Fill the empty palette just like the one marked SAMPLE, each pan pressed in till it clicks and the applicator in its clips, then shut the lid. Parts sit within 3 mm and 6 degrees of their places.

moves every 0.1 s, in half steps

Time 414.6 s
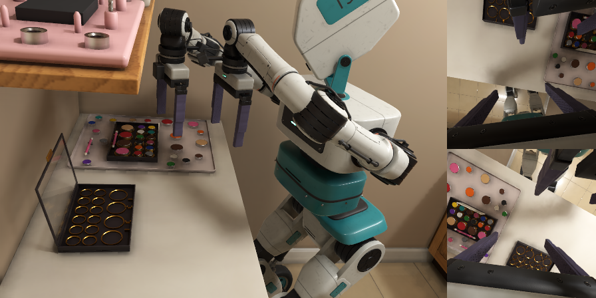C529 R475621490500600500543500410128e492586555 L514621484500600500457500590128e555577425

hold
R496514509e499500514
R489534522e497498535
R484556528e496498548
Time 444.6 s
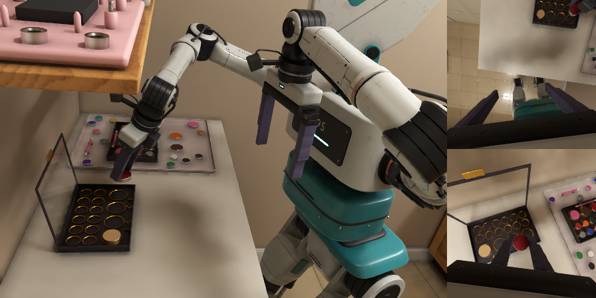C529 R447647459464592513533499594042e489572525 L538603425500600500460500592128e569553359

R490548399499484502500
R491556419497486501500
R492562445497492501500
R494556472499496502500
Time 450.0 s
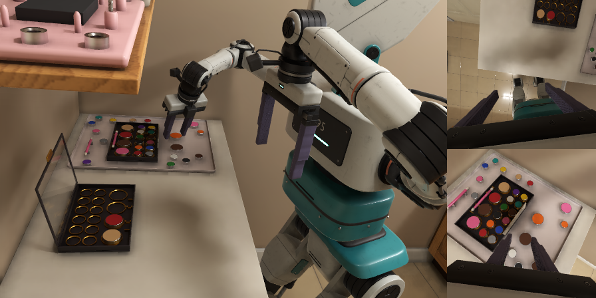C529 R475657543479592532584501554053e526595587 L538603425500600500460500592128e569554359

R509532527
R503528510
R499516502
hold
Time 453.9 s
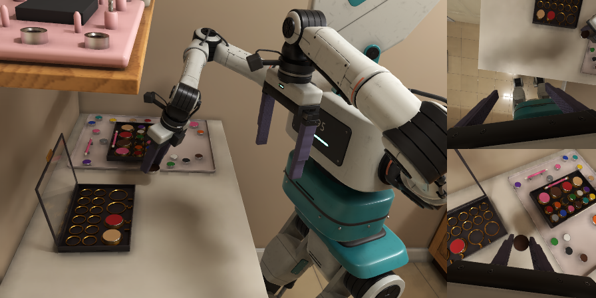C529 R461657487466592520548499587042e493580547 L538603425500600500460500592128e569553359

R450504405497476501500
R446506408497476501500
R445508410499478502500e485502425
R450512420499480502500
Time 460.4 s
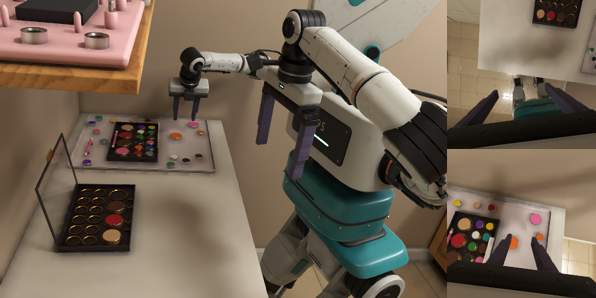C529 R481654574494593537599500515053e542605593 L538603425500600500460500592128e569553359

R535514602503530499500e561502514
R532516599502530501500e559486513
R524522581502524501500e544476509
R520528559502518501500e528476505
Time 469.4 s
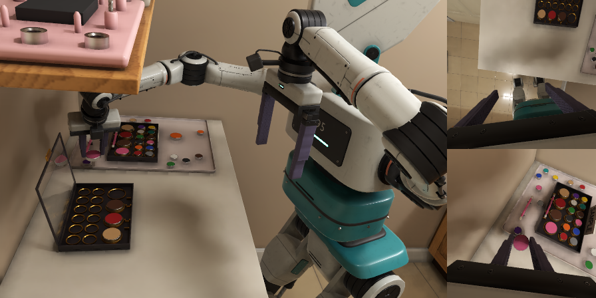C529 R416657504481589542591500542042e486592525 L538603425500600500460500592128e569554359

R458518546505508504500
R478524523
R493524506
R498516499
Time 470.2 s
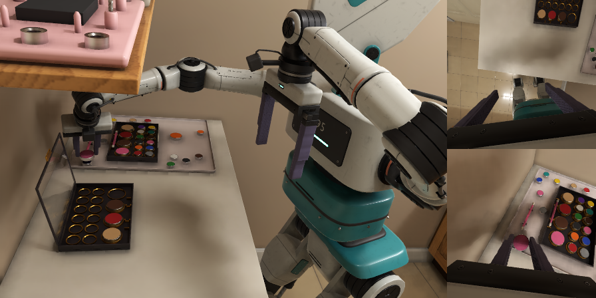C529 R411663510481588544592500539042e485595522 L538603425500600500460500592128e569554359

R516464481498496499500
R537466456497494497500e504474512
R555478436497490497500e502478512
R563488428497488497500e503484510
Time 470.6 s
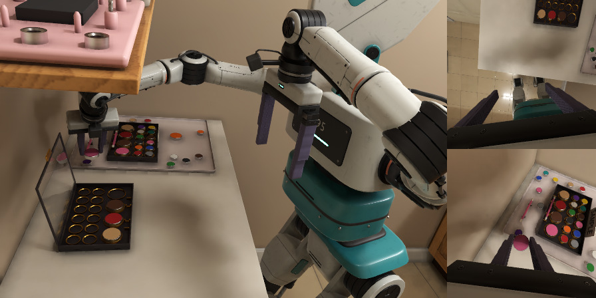C529 R418656501479589541590501544042e486591525 L538603425500600500460500592128e569553359

R566494425495488496500e502486501
R565496423493488495500e500492494
R565498423493488495500
R567504423493488495500
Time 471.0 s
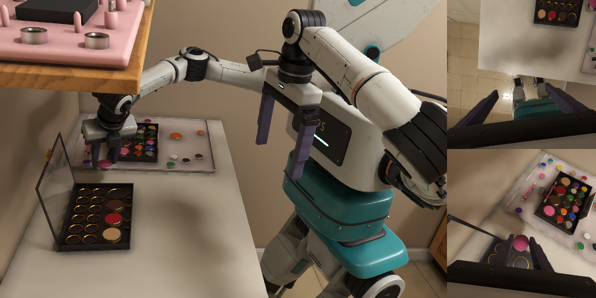C529 R432655485477591535585501552042e486589525 L538603425500600500460500592128e569553359

R562512430495488496500
R547526447497492497500
R528538468499496497500
R512538485499498497500
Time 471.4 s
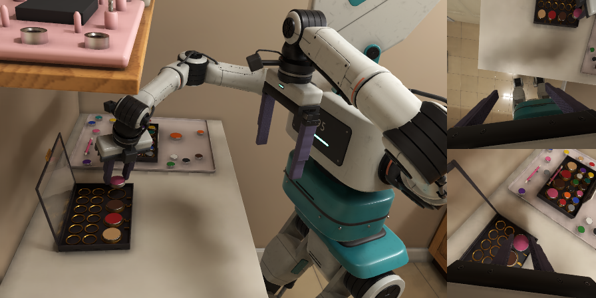C529 R442660473477592532582500557042e485591521 L538603425500600500460500592128e569553359

R504530495
R500516500
hold
hold
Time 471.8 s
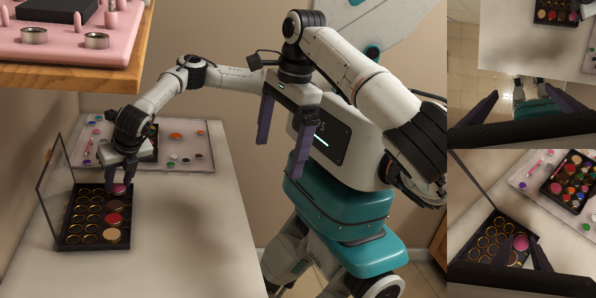C529 R443664472478592532582500558042e485593520 L538603425500600500460500592128e569553359

hold
R494502504500498500500
R488506508500494500500
R491510507
R497512501
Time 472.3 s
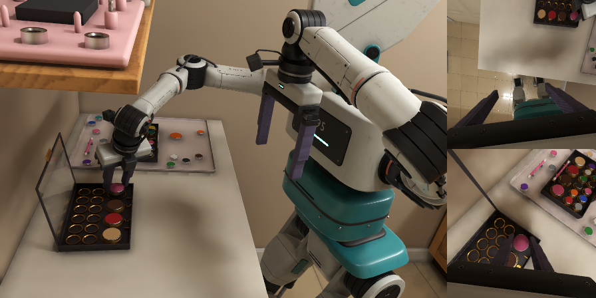C529 R441665474477592531580500560042e485594521 L538603425500600500460500592128e569553359

R500512500
R500512500
R500516500
R500518500
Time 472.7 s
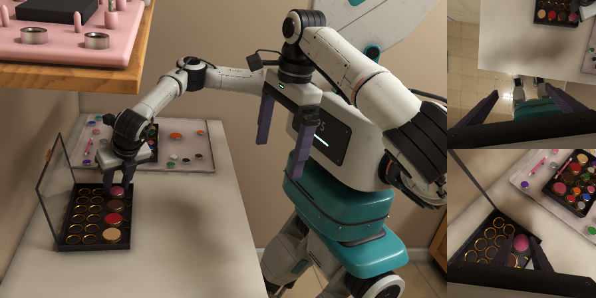C529 R441668474477592531580500560042e485595521 L538603425500600500460500592128e569553359

R500514500
R500510500
R500504500
R498500499
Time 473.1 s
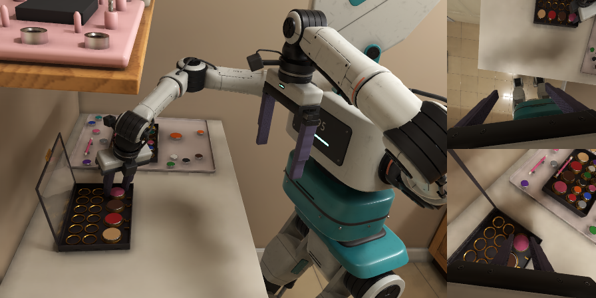C529 R441669474477592531580500560042e485595521 L538603425500600500460500592128e569553359

R498498499
hold
hold
R500498500500500500514
R500498500500500500505
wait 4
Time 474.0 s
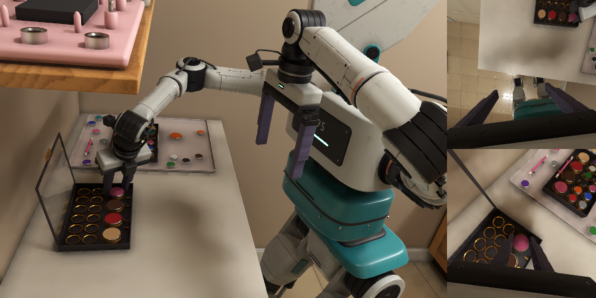C529 R441669474477592531580500560042e485595522 L538603425500600500460500592128e569553359

hold
hold
hold
hold
R500480500
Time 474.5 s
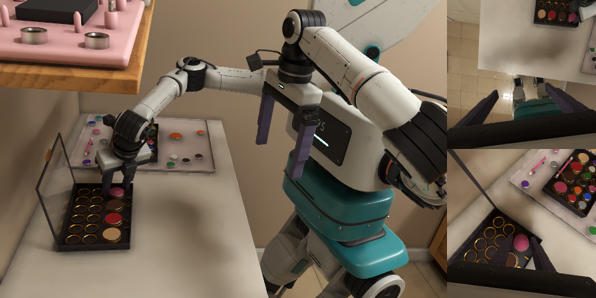C529 R441668474477592531580500560047e485595521 L538603425500600500460500592128e569553359

R497462503
R480458524500504500500
R461468549500508500500
R446478567500510500500
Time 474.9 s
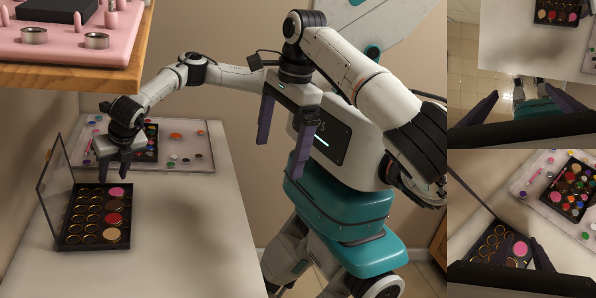C529 R437661479477592531582500558047e486592524 L538603425500600500460500592128e569553359

R436484574500510500500
R433488577500510500500
R435492577502510501500
R436498576502510501500
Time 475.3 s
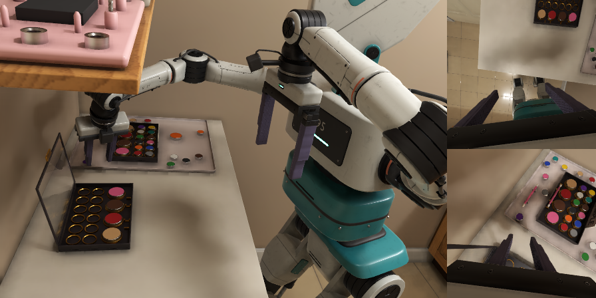C529 R423658495481592533586500551047e486591529 L538603425500600500460500592128e569553359

R436502574499510502500
R445508562499508502500
R460514547501506503500
R478522523
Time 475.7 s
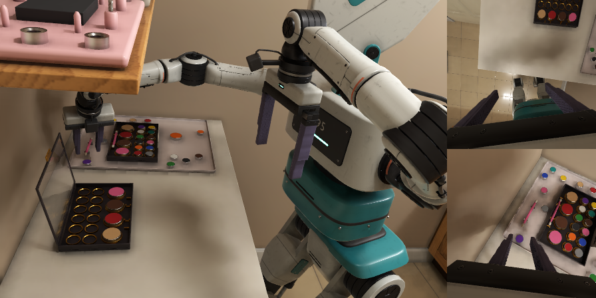C529 R411660509483592534589500546047e486593527 L538603425500600500460500592128e569553359

R493524508
R500514500
R500504500
R500502500500500500500
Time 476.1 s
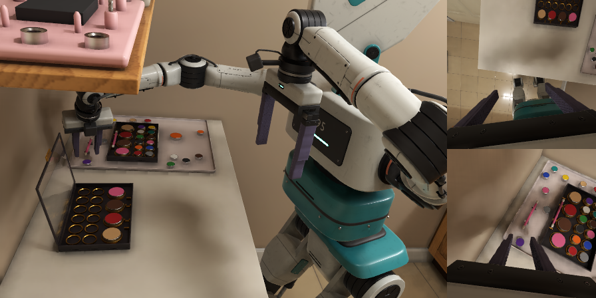C529 R411663510482592535589500545047e486595527 L538603425500600500460500592128e569553359

hold
R501500498500500500489
hold
hold
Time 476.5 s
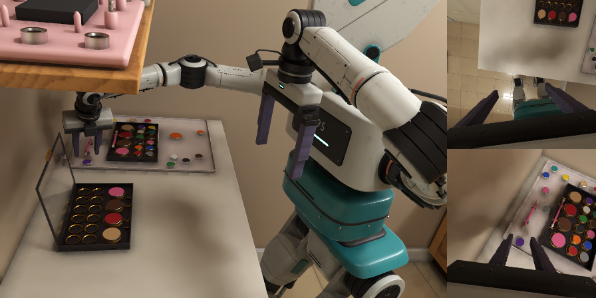C529 R411663510482592535589500545047e486595527 L538603425500600500460500592128e569553359

hold
hold
hold
R500502500
R498516499
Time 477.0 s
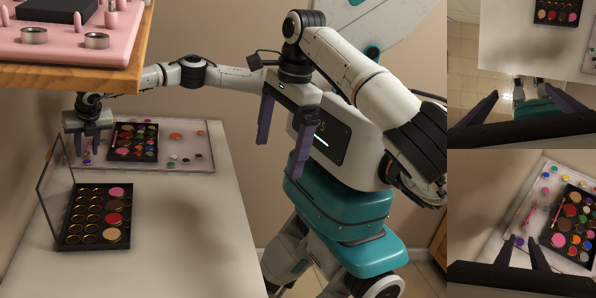C529 R411663510482592535589500545036e486595527 L538603425500600500460500592128e569553359

R496530499
R498532499
R500524500
R500514500
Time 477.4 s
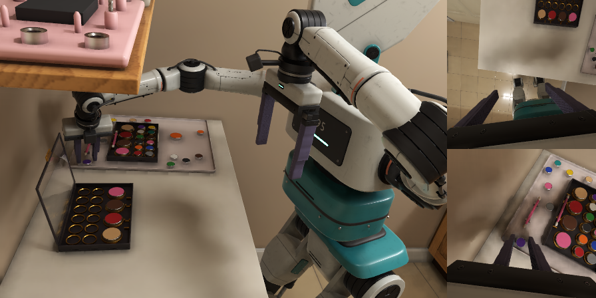C529 R410669510482592535589500545036e486598526 L538603425500600500460500592128e569553359

hold
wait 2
R500500500500500500464
hold
hold
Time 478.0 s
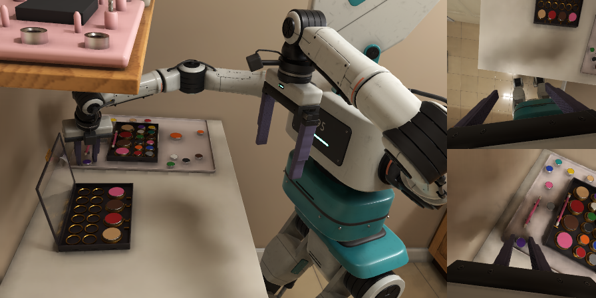C529 R410670510482592535589500545036e486598526 L538603425500600500460500592128e569553359

hold
hold
R500500500
R500490500
R501472498
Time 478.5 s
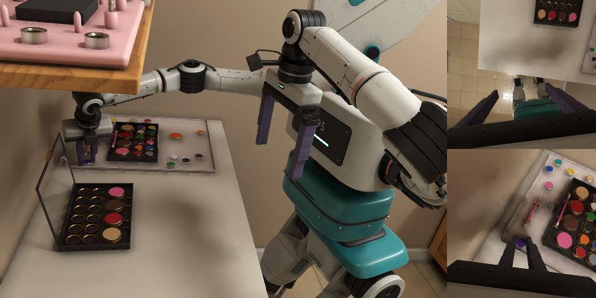C529 R410669510482592535589500545025e486598526 L538603425500600500460500592128e569553359

R510458485500496500500
R531460459500488500500e503466519
R547468435500480500500e503468519
R556476419501476498500e502482505
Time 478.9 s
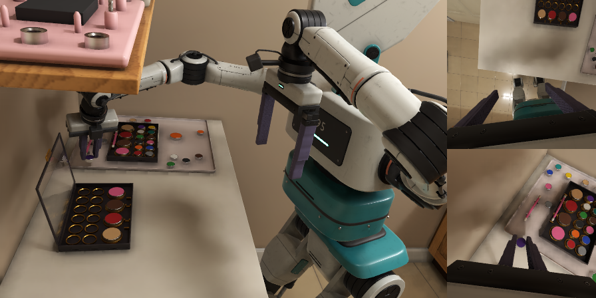C529 R416661502478592533585501553025e486592529 L538603425500600500460500592128e569553359

R556482408501472498500
R552488400499472497500
R549490399499472497500
R541492396501472498500
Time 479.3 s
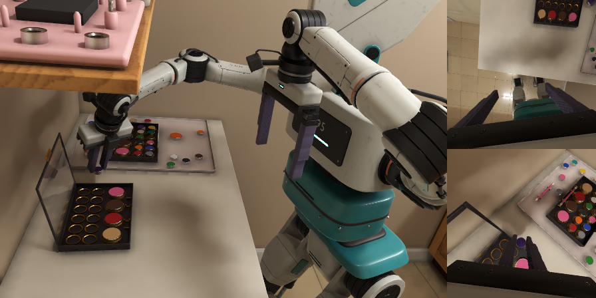C529 R427658481473592528572500570025e486590525 L538603425500600500460500592128e569553359

R534496393500470500500
R530498391498470499500
R525500389498472499500
R519502387500472500500
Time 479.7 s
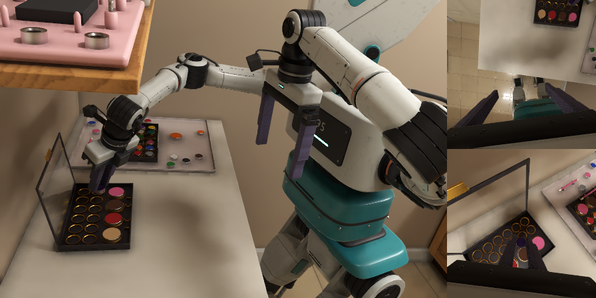C529 R434657457468592521555500584025e486590511 L538603425500600500460500592128e569553359

R513506387500472500500
R506510386499472502500
R501514399497474501500
R498520418497480501500
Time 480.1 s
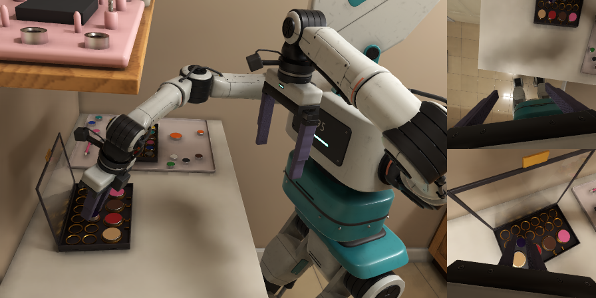C529 R436659433465592515537499593025e490592491 L538603425500600500460500592128e569553359

R497526447499486502500
R496528477
R497520497
R499510502
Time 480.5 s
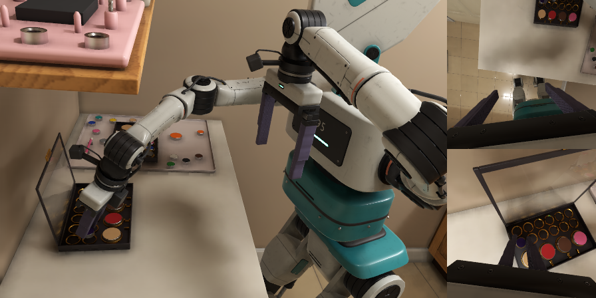C529 R435664426463592512531500595025e493596485 L538603425500600500460500592128e569553359

hold
hold
R500508500
R499516502
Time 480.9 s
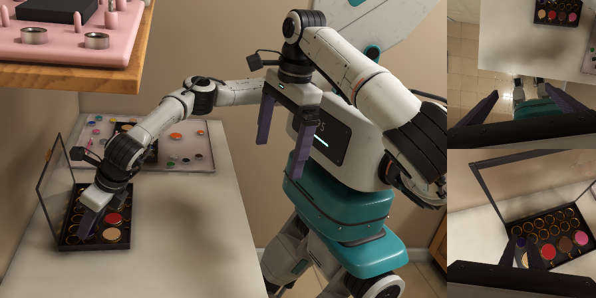C529 R435666426463592512531500595025e493596485 L538603425500600500460500592128e569553359

R500518500
R500514500
R500516500
R499518502
